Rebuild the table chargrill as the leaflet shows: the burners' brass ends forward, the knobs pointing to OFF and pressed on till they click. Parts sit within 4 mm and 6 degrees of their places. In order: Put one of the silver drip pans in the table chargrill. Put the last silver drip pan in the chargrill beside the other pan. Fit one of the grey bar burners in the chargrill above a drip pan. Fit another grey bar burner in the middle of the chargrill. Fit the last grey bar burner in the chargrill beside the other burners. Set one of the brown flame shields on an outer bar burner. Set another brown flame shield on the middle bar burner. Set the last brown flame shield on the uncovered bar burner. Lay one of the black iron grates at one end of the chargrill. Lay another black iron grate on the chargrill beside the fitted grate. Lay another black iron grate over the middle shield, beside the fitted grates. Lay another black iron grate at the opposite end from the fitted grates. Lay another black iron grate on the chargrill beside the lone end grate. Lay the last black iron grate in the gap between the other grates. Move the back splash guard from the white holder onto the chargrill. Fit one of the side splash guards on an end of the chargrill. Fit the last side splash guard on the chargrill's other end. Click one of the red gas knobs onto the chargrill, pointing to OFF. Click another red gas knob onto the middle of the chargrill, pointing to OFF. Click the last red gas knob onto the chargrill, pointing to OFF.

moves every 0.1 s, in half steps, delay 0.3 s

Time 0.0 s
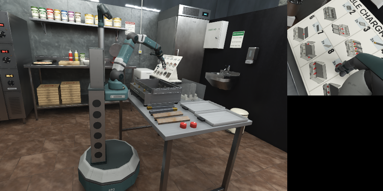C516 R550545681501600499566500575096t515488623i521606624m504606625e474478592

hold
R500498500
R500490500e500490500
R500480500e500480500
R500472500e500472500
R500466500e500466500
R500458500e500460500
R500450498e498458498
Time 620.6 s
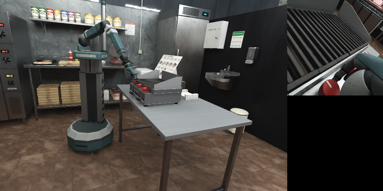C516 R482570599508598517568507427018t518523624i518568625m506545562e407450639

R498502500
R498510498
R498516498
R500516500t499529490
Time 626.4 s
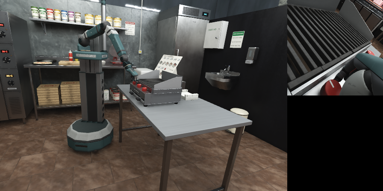C516 R483573599509598517568507427018t515524624i515568625m507545563e408453639

R502498502491480509500
R502496502491482507500
R502498504493488505500
Rt496520495
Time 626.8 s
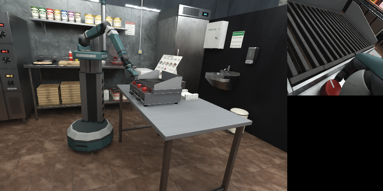C516 R483573599503599513574507434018t517523624i515568625m507545563e408453639

hold
hold
hold
Rt495519494i504480494
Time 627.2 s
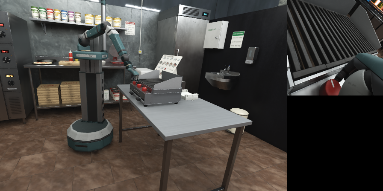C516 R483573599499600510579506439018t519524624i515569625m507545563e409453639

R503498506500498500500
hold
Rt494519495
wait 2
R501498506504504498500t495529490i505471489
R502498504507512495500t496537486i506464484
R502498504509516493500t497537485i505463483
R501496506509516493500
R502494504507512495500
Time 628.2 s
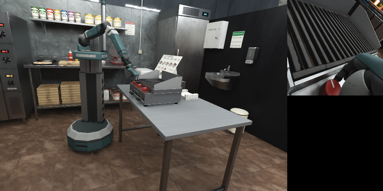C516 R483573599500599511578506438018t518524624i516569625m507545563e409453639

R502492504504506496500
R502490504
R502486504
R502482504
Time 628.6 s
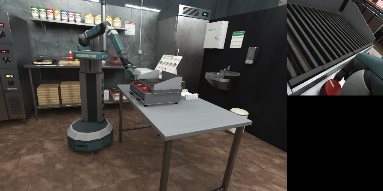C516 R483573599507598516570506429017t515524624i516568625m507545563e408452639

R502478504500500500500
R502478504t504537485
hold
Rt511536485
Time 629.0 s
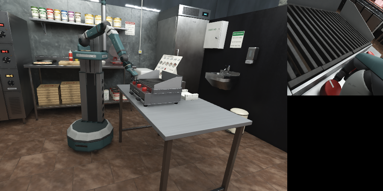C516 R483573599508598516569507428017t515524624i516569625m507545563e408452639

hold
hold
hold
hold
